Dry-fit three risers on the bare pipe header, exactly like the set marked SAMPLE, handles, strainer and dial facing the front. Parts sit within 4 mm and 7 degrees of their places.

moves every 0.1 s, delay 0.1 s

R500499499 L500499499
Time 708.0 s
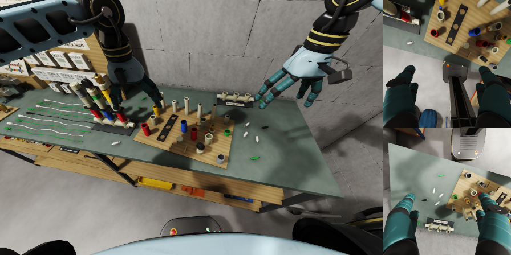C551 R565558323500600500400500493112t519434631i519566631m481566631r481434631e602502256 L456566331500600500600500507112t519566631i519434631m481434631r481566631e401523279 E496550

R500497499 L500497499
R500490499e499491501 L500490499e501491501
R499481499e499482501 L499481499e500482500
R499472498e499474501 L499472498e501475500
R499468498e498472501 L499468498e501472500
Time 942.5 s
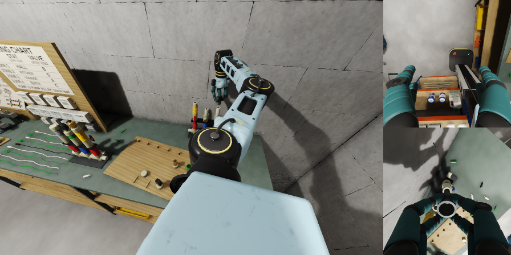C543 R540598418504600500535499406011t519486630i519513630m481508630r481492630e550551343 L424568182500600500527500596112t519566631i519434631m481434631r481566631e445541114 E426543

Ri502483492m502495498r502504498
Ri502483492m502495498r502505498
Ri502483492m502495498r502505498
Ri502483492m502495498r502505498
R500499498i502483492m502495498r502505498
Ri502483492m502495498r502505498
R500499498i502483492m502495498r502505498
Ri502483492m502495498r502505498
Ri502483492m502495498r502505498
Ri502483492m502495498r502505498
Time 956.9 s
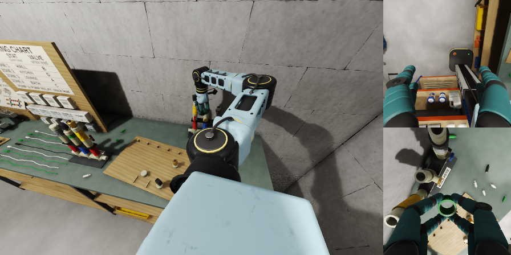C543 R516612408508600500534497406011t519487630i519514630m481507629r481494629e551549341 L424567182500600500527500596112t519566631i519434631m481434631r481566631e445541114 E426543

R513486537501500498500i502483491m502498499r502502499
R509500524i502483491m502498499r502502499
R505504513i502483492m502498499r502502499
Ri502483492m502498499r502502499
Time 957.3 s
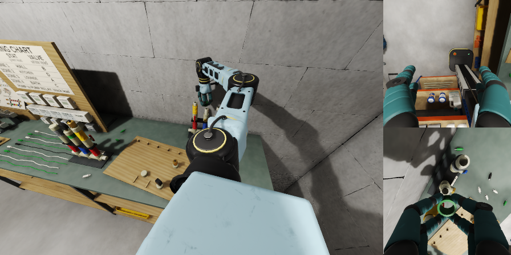C543 R520607420509600500534496406011t519487630i519514630m481507628r481494629e541550348 L424567182500600500527500596112t519566631i519434631m481434631r481566631e445541114 E426543

Rt498510495i502483492m502498500r502503499
Ri502483492m502498500r502503499
Ri502483492m502498500r502503499
Ri502483492m502498499r502502499
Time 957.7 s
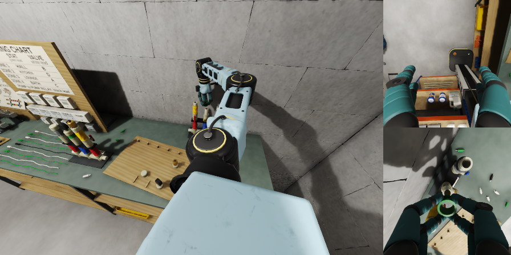C543 R520607421510600500534497406011t519487630i519514630m481507629r481494629e540550348 L424567182500600500527500596112t519566631i519434631m481434631r481566631e445541114 E426543

Ri502483492m502498499r502502499
Ri502483492m502498499r502502499
R501499498i502483492m502498499r502503499
Ri502483492m502498499r502503499
Ri502483492m502498499r502502499
Ri502483492m502498499r502502499
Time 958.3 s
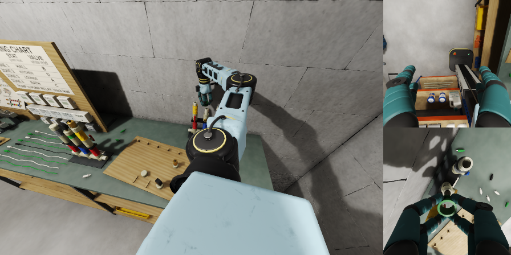C543 R520608421510600501534497406011t519487630i519514630m481507629r481494629e540550348 L424567182500600500527500596112t519566631i519434631m481434631r481566631e445541114 E426543

Ri502483492m502498500r502502499
Ri502483492m502498500r502502499
Ri502483492m502498499r502502499
Ri502483492m502498499r502502499
Ri502483492m502498499r502503499
Ri502483492m502498499r502503499
Ri502483492m502498499r502502499
Ri502483492m502498499r502502499
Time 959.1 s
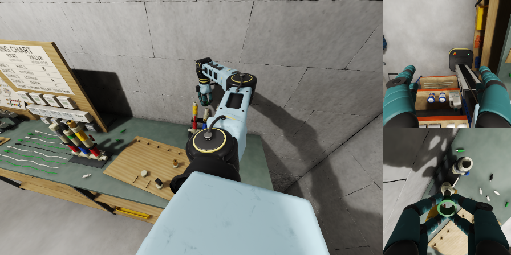C543 R520608421510600501534497406011t519487630i519514630m481507629r481494629e540550348 L424567182500600500527500596112t519566631i519434631m481434631r481566631e445541114 E426543

Ri502483492m502498499r502502499
Ri502483492m502498499r502502499
Ri502483492m502498499r502502499
Rt499511496i502483492m502498500r502502500
Ri502483492m502498500r502502500
R504501499i502483492m502498499r502502499
R509505500501500500500i502483492m502498499r502503499
R512508501i502483492m502498499r502503499
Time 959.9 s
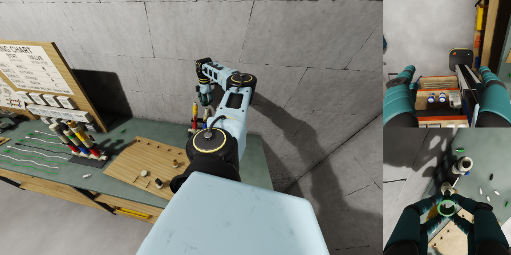C543 R521608421510600501534497406011t519487630i519514630m481507629r481494629e540550348 L424567182500600500527500596112t519566631i519434631m481434631r481566631e445541114 E426543

R510509501i502483492m502498499r502503499
R506509500501500501500i502483492m502498499r502503499
R503508499i502483492m502498499r502503499
R501508499i502483492m502498499r502503499
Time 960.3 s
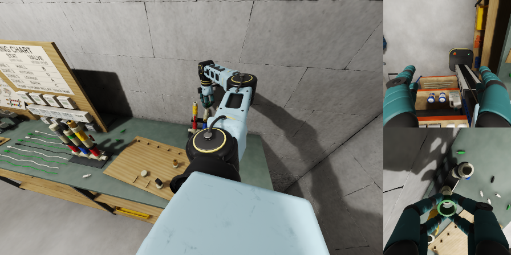C543 R524611422510600501534498406011t519487630i519514630m481507629r481494629e540550348 L424567182500600500527500596112t519566631i519434631m481434631r481566631e445541114 E426543

R501508498i502483492m502498499r502502499
R500509499i502483492m502498499r502502499
R500511498i502483492m502498500r502502499
R500510499i502483492m502498500r502503499
